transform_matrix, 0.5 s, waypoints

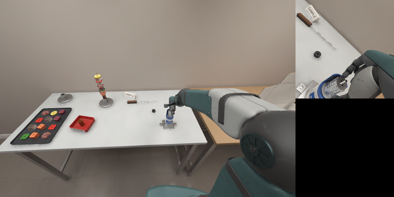R 531 91 955, 0 0 -100, 99 16 0, 28, tips 15 17 124, 15 77 125, 6 44 74. Base. Camera 24 183 1474, 76 9 -65, 12 -99 0
matrix: -0.157 0.988 -0.003 0.531 0.988 0.157 0.000 0.091 0.001 -0.003 -1.000 0.955; gripper: 0.028; thumb: 0.015 0.017 0.124; index: 0.015 0.077 0.125; middle: 0.006 0.044 0.074
base: 0.000 0.000 0.000

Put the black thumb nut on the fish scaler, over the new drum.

matrix: -0.174 0.984 0.033 0.541 0.985 0.174 0.005 0.101 -0.001 0.033 -0.999 1.003; gripper: 0.029; thumb: 0.015 0.016 0.124
